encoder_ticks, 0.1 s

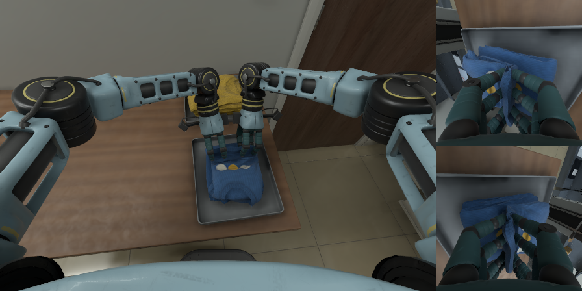R joints 84 17 -108 65 -63 91 36, 438 -91 79, -52 3 -85, -84 -15 51, 3, tips 19 -10 128, 19 9 129, -19 10 129, -19 -9 128. L joints 82 11 -104 65 -61 83 57, 426 1 79, -49 -18 -86, 86 10 -51, 3, tips 18 9 128, 19 -10 130, -19 -11 130, -19 9 129. Torso joints 738. Base. Head 0 57. Camera 125 0 604, 54 0 -84, 0 -100 0
3007,2244,823,2786,1336,3082,2452,3,19,-10,128,19,9,129,-19,10,129,-19,-9,128,2977,2173,869,2786,1354,2991,2693,3,18,9,128,19,-10,130,-19,-11,130,-19,9,129,738,0,0,2048,2047,2701

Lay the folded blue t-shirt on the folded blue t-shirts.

2993,2219,821,2736,1335,3091,2428,0,19,10,117,19,-23,106,-19,-24,105,-19,23,106,2964,2154,869,2739,1356,3001,2668,0,18,-12,116,19,25,105,-19,24,105,-19,-23,105,738,0,0,2048,2046,2701
